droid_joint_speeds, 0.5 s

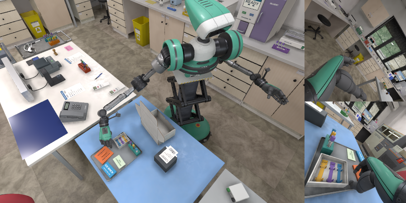R joints -4 41 51 57 81 -62 -72, 329 -704 25, 24 -1 -97, 97 -2 24, 14, tips 15 26 124, 15 67 126, 6 44 74, -10 40 66, -22 39 60. L joints -36 14 35 130 50 -14 77, 406 420 223, 90 -44 -6, -43 -89 15, 96, tips 15 12 123, 21 -106 124, 4 -106 125, -13 -107 122, -28 -104 102. Torso joints 242. Base. Camera 922 -552 1070, -64 15 -75, 26 97 -2

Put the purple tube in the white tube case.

[0.02, 0.00, -0.01, -0.04, 0.00, 0.01, -0.03, 0.86, 0.000, 0.000, 0.000, 0.000, 0.000, 0.000, 0.000, 0.000, 0.000, 0.000, 0.000, 0.000, 0.000, 0.000, 0.000, 0.01, -0.01, 0.00, 0.00, -0.01, -0.01, 0.00, 0.00, 0.000, 0.000, 0.000, 0.000, 0.000, 0.000, 0.000, 0.000, 0.000, 0.000, 0.000, 0.000, 0.000, 0.000, 0.000, 0.000, 0.000, 0.000, 0.000]
